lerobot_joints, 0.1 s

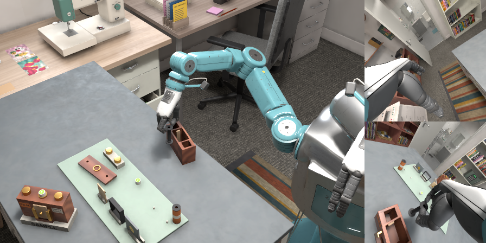R joints 87 132 -51 104 124 -70 -20, 333 -577 148, 1 1 -100, 100 0 1, 10, tips 18 29 107, 18 63 108, 6 45 64. L joints 166 -10 -67 29 82 -115 40, 509 7 438, 0 0 -100, -100 0 0, 96, tips 15 12 123, 21 -106 124, 4 -106 125. Torso joints 92. Base. Camera 1093 50 1048, -60 -45 -66, -60 80 -1
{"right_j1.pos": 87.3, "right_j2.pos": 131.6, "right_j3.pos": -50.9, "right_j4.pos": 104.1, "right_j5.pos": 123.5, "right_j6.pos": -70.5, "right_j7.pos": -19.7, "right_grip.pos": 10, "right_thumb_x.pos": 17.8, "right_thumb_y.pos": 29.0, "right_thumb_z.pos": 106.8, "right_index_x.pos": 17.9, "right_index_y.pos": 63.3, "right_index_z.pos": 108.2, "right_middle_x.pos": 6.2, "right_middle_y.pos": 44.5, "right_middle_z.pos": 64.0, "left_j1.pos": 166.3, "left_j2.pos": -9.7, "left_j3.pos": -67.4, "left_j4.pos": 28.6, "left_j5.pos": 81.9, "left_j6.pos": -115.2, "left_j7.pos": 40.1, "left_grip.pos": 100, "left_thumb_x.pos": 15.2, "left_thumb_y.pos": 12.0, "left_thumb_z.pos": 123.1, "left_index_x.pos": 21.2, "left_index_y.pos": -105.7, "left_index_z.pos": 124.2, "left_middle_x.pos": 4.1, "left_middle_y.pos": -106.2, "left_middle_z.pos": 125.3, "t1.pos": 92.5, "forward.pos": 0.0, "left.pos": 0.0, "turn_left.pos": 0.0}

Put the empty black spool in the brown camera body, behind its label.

{"right_j1.pos": 91.5, "right_j2.pos": 135.3, "right_j3.pos": -53.6, "right_j4.pos": 99.5, "right_j5.pos": 125.5, "right_j6.pos": -76.4, "right_j7.pos": -27.4, "right_grip.pos": 0, "right_thumb_x.pos": 17.2, "right_thumb_y.pos": 31.8, "right_thumb_z.pos": 104.7, "right_index_x.pos": 18.7, "right_index_y.pos": 58.3, "right_index_z.pos": 106.0, "right_middle_x.pos": 6.2, "right_middle_y.pos": 44.6, "right_middle_z.pos": 63.9, "left_j1.pos": 166.3, "left_j2.pos": -9.7, "left_j3.pos": -67.4, "left_j4.pos": 28.5, "left_j5.pos": 81.9, "left_j6.pos": -115.2, "left_j7.pos": 40.1, "left_grip.pos": 100, "left_thumb_x.pos": 15.2, "left_thumb_y.pos": 12.0, "left_thumb_z.pos": 123.1, "left_index_x.pos": 21.2, "left_index_y.pos": -105.7, "left_index_z.pos": 124.2, "left_middle_x.pos": 4.1, "left_middle_y.pos": -106.2, "left_middle_z.pos": 125.3, "t1.pos": 92.5, "forward.pos": 0.0, "left.pos": 0.0, "turn_left.pos": 0.0}
